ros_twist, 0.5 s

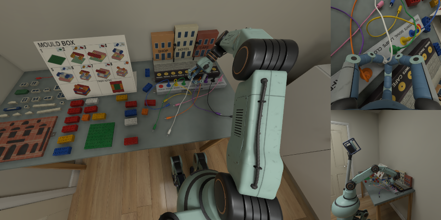R 526 -16 51, -23 60 -76, 89 46 9, 7, tips 0 -14 134, 8 6 131, -4 9 131. Base. Camera 50 202 552, 49 -6 -87, -12 -99 0

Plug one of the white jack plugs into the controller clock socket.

twist: {linear: {x: -0.001, y: -0.004, z: 0.008}, angular: {x: -0.83, y: -0.32, z: 0.01}}
gripper: {position: 0.020}
thumb: {thumb_x: 0.000, thumb_y: -0.016, thumb_z: 0.008}
index: {index_x: 0.019, index_y: 0.012, index_z: 0.009}
middle: {middle_x: -0.023, middle_y: 0.005, middle_z: 0.009}
cmd_vel: {linear: {x: 0.000, y: 0.000}, angular: {z: 0.000}}
